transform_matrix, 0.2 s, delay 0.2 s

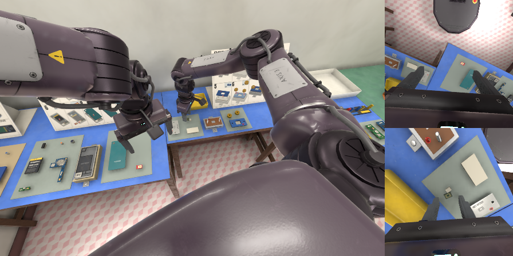R 569 -280 33, 0 0 -100, -60 80 0, 43. L 372 -53 278, 0 0 -100, 0 100 0, 110. Camera 118 -39 663, 48 -30 -82, -52 -85 0
right matrix: -0.800 -0.600 -0.003 0.569 -0.600 0.800 -0.002 -0.280 0.004 0.000 -1.000 0.033; gripper: 0.043
left matrix: -1.000 0.000 -0.003 0.372 0.000 1.000 0.002 -0.053 0.003 0.002 -1.000 0.278; gripper: 0.110

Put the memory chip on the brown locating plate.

right matrix: -0.532 -0.847 -0.006 0.570 -0.847 0.532 -0.001 -0.280 0.004 0.004 -1.000 0.015; gripper: 0.026
left matrix: -1.000 0.000 -0.002 0.372 0.000 1.000 0.001 -0.053 0.002 0.001 -1.000 0.278
